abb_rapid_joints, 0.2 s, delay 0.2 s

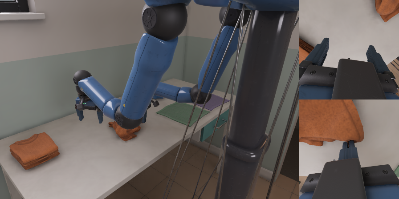R joints -10 9 85 1 -93 -5, 489 -139 861, 1 1 -100, 26 -96 -1, 3. L joints -3 18 90 9 -102 -56, 557 160 962, 8 -15 -99, -87 -49 0, 94. Torso joints 790. Base. Camera -286 674 1484, 61 -68 -40, -74 -67 2
T_ROB_R: MoveAbsJ [-10.3,9.0,84.5,0.5,-92.7,-5.0], vmax, fine, tool0;
T_ROB_R: g_MoveTo 3.3;
T_ROB_L: MoveAbsJ [-2.8,17.6,90.3,8.5,-102.4,-55.7], vmax, fine, tool0;
T_ROB_L: g_MoveTo 94.0;
Set_torso [790.3];
Set_base [0.0,0.0,0.0];

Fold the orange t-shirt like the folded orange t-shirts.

T_ROB_R: MoveAbsJ [-8.6,6.6,97.2,2.2,-98.0,-12.9], vmax, fine, tool0;
T_ROB_R: g_MoveTo 0.0;
T_ROB_L: MoveAbsJ [-2.8,17.5,90.4,8.5,-102.4,-55.6], vmax, fine, tool0;
